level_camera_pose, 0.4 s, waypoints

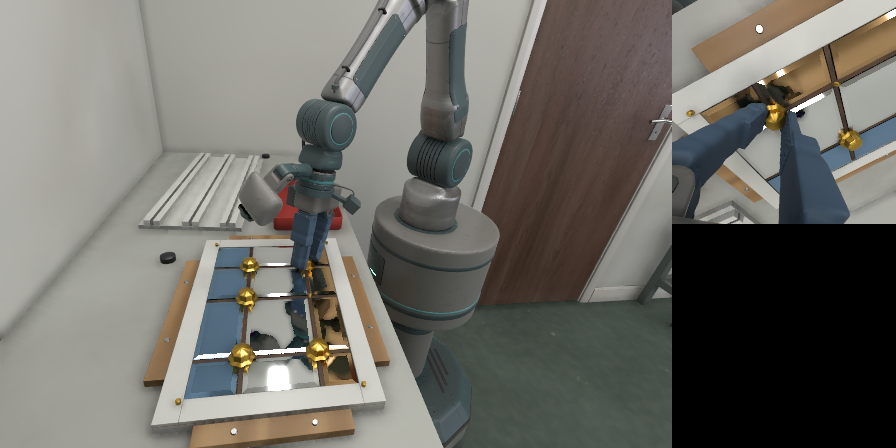R -35 373 535, -12 98 -16, -54 -20 -82, 22. Base. Camera 405, 4 48 88, 100 -8 0
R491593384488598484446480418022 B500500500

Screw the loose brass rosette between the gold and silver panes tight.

R491594384483598489418480446000
